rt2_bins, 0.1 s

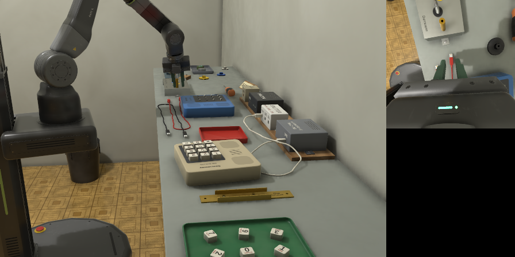R 545 146 873, 18 31 -93, 95 -31 8, 24. Base. Camera 75 -1427 1242, 30 89 -33, 95 -32 0

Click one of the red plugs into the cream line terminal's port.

0 128 128 128 128 128 128 200 128 128 128
